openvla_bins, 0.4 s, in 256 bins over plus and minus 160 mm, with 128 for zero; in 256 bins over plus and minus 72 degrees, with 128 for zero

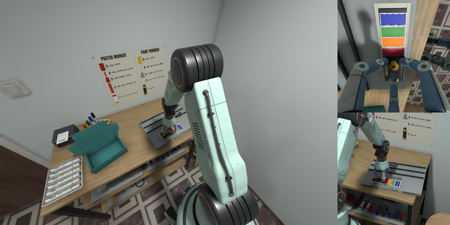R 4 129 795, 1 71 70, 8 70 -71, 29, tips 0 -23 147, 19 12 147, -20 11 146. Base. Camera 713, 0 -71 -70

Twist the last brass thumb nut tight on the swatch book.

128 128 128 128 129 129 39 128 130 127 125 125 127 131 126 127 128 128 128
